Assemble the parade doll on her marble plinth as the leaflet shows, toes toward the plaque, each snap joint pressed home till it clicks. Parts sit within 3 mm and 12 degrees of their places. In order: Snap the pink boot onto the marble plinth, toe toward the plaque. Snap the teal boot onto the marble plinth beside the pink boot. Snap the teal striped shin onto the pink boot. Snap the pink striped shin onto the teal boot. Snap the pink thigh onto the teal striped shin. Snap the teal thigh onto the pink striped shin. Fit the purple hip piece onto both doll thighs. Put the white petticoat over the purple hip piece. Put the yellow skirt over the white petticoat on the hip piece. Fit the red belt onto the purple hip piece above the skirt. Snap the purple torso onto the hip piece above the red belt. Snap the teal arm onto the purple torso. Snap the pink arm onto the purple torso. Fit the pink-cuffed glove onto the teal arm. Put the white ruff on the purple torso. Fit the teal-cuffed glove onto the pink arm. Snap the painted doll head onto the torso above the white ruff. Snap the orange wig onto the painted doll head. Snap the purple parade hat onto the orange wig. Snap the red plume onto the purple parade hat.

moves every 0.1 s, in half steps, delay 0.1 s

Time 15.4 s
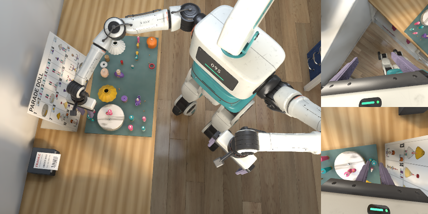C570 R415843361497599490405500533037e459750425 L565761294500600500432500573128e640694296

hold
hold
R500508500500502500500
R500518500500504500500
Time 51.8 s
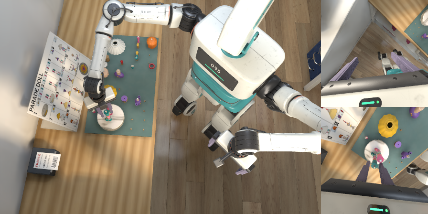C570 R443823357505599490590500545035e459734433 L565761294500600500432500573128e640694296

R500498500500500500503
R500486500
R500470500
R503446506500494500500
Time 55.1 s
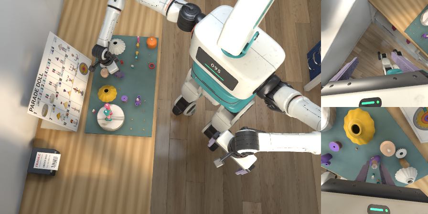C570 R451849425520597512451500587038e468746475 L565761294500600500432500573128e640694296

hold
hold
R500498500
R500486500
R500474497500502500500
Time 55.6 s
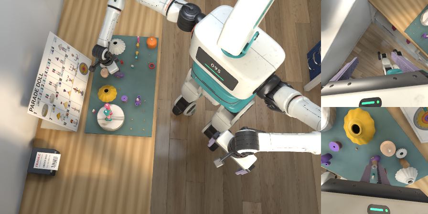C570 R452848425520597512451500587020e468746476 L565761294500600500432500573128e640694296

R499460487500506500500
R497450473500512500500
R495440445500522500500
R493434419501534499500
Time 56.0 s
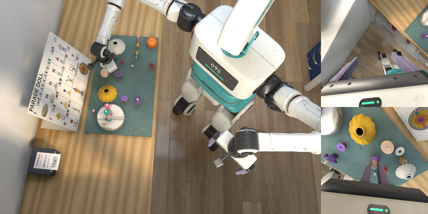C570 R451839420520597510457500590020e468744475 L565761294500600500432500573128e640694296

R492430403501552499500
R491430399500566500500
R491430399499576501500
R489432401499580501500
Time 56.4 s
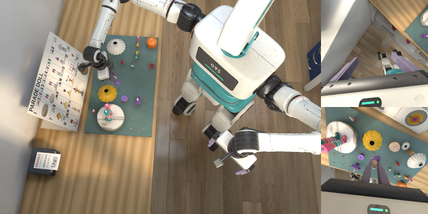C570 R449823399523597501499499600020e463740464 L565761294500600500432500573128e640694296

R488432399500580500500
R487432398500578500500e489466447
R487434398500566500500
R488440402499552501500
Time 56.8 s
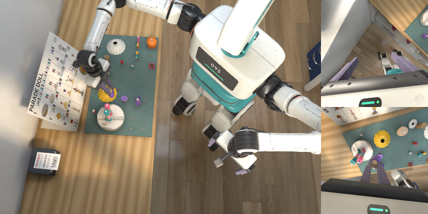C570 R447808376519598489555499583020e461733452 L565761294500600500432500573128e640694296

R490462416499536501500
R492488436500524500500
R496510463500512500500
R498520489499504501500
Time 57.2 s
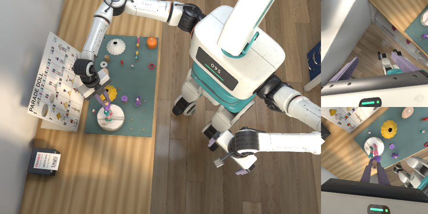C570 R445801359515598485574499567020e460730440 L565761294500600500432500573128e640694296

R499516501
R500506503
hold
hold
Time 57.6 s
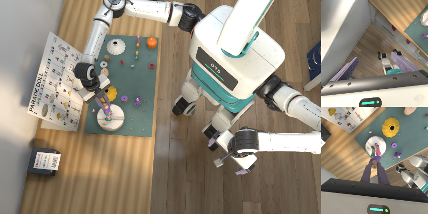C570 R445804359515598484575500567020e460731441 L565761294500600500432500573128e640694296

R500500500
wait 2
R496508507500502500500
R491518514
R491522511500502500500
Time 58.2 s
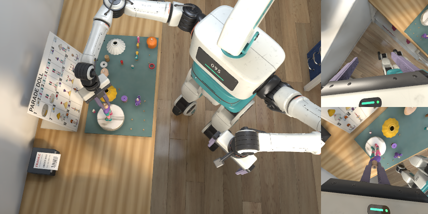C570 R444806361515598484575500566020e460732442 L565761294500600500432500573128e640694296

R496522504
R500520500
R500516500
R500510500
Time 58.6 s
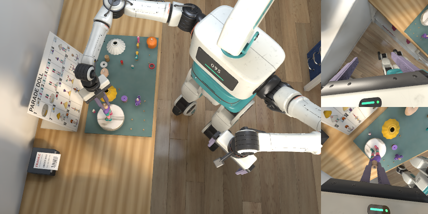C570 R444810361514598484576500566020e459734442 L565761294500600500432500573128e640694296

hold
hold
R500500500500500500513
hold
hold
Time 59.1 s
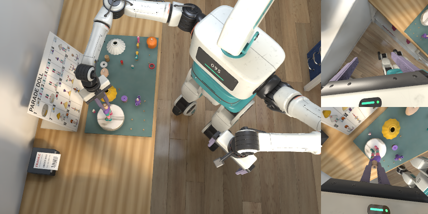C570 R444811361514598484576500566020e459734442 L565761294500600500432500573128e640694296

hold
R500498500
R500486500
R500472503
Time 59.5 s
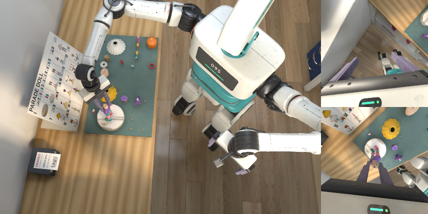C570 R444810361514598484575500566033e459733442 L565761294500600500432500573128e640694296

R501456518501494501500
R499450540504484504467
R499472575505472509500
R499500608507464513500e517498585
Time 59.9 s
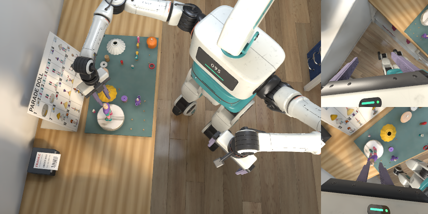C570 R443801370512598487567501574033e461731450 L565761294500600500432500573128e640694296

R498518624506452519500
R497528626506442524500
R496532622505432528500
R493530616502424531500
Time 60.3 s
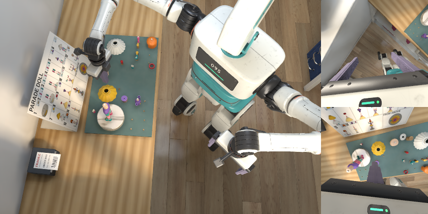C570 R442807398498600493528508596000e468737474 L565761294500600500432500573128e640694296

R495528609496422534500
R495524597490422531500
R497522588488424528500
R499522581485428525500e626582579
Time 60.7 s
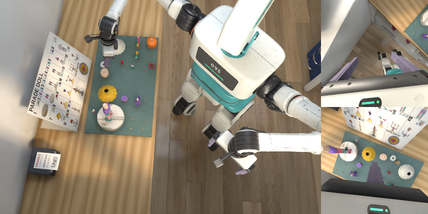C570 R441812420481596479467514593000e490753500 L565761294500600500432500573128e640694296

R501520578481434521500
R504520575478436515500
R506520579480438513500
R505520585478440512500e556538508
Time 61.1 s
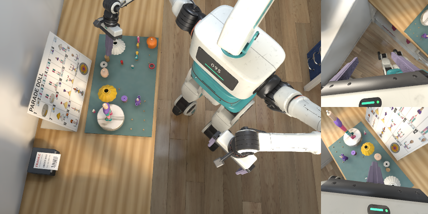C570 R442816437486588455426521564000e514766509 L565761294500600500432500573128e640694296

R508524594477440508500e526532498
R509532598477444505500e500518494
R509542604480450502500e478508491
R510558589484458501500e459504486
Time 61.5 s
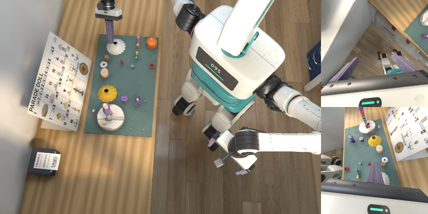C570 R444823459505578437406525524000e515771508 L565761294500600500432500573128e640694296

R508570564489466500500e451500483
R504562534496478501500e461504484
R501544513
R500524503503498500500
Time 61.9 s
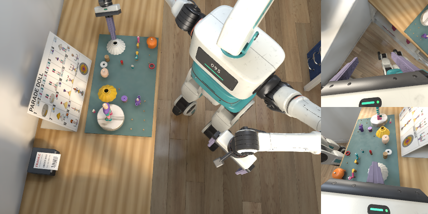C570 R445836468516573434404526506000e508772505 L565761294500600500432500573128e640694296

hold
R499502501
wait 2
R500500500
hold
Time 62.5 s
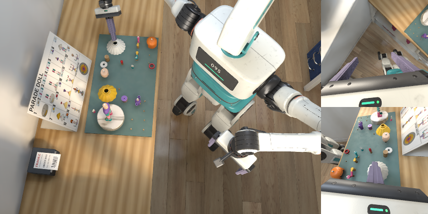C570 R445837468516574435404526506000e507772504 L565761294500600500432500573128e640694296

hold
R501512499
R500524497
R499528499
R499524499
